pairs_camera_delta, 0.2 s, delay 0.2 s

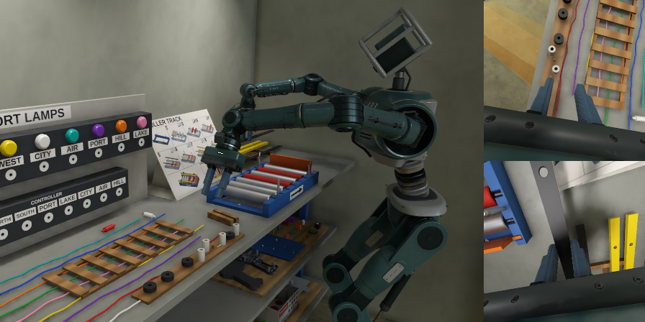R 20 -102 1873, -4 96 27, -86 -17 48, 21. L -80 85 1147, -30 93 -20, -86 -17 49, 34. Base. Camera 1365, 4 -96 -27

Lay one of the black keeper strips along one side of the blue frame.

R: position x=-12 y=+22 z=-99 rotation rx=-0.2 ry=-0.1 rz=+0.0 grip=-12 | L: position x=+0 y=+0 z=+0 | base forward=+0 left=+0 turn_left=+0.0
